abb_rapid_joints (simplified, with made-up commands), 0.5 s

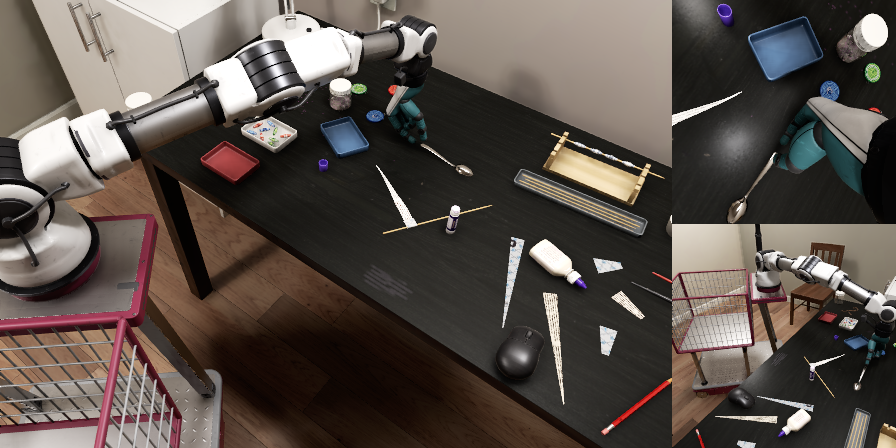R joints 69 80 36 34 139 -73 85, 632 -803 31, -44 -47 -77, 52 56 -64, 8, tips 15 30 124, 15 63 125, 6 44 75, -10 40 66. Camera -313 -539 882, 64 -5 -77, -8 -100 0
MoveAbsJ [68.6,79.6,36.3,33.8,139.4,-72.9,85.3], v10, fine, tool0;
g_MoveTo 8.2;
Set_thumb [14.7,30.1,124.2];
Set_index [15.3,62.9,124.9];
Set_middle [6.3,43.6,74.6];
Set_ring [-10.1,40.1,66.3];

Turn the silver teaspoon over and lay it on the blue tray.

MoveAbsJ [68.6,80.9,36.3,31.9,139.3,-73.1,84.2], v30, fine, tool0;
g_MoveTo 8.3;
Set_thumb [14.7,30.7,124.1];
Set_index [15.1,63.5,125.0];
Set_middle [6.2,43.4,73.8];
Set_ring [-10.1,40.2,66.4];
